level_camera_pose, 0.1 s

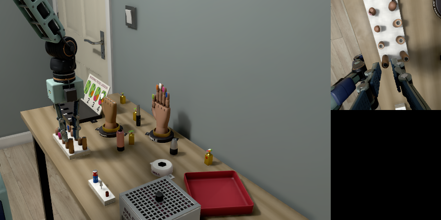R -291 487 904, 0 100 0, 81 0 58, 24. Base. Camera 575, 1 40 92, 100 -3 0
R427622476500600500581500558024 B500500500

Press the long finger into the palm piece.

R427627476500600500581500559024
